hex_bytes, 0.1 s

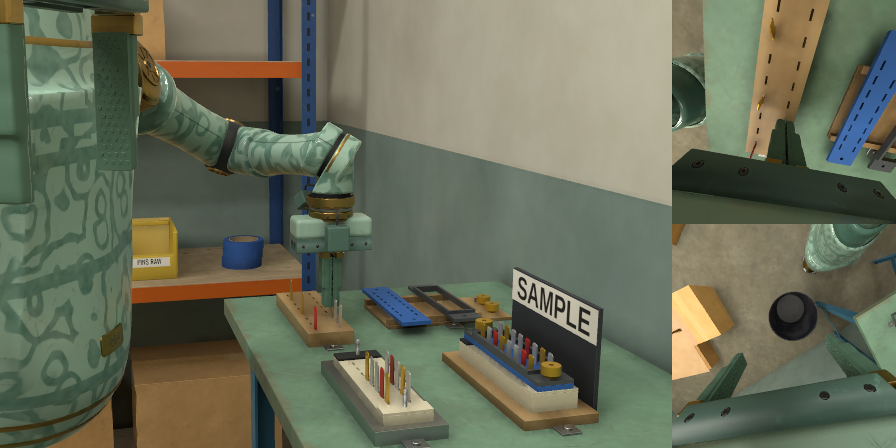R -130 47 418, 0 100 0, 14 0 99, 110. L -6 335 1213, 0 100 0, 96 0 26, 1. Base. Camera 384, 0 18 98, 100 -1 0

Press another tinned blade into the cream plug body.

8008008008008008000007FE8027A9800800800FFF800800800
